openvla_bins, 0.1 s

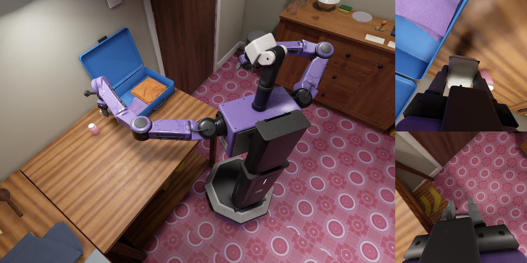R 266 -403 1366, -22 16 96, 91 -32 26, 31. L -516 -123 1278, -17 51 84, -19 82 -54, 58. Base. Camera 1085, -3 -55 -83

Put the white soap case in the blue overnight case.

128 128 128 128 128 128 85 130 119 131 129 133 135 142 128 128 128
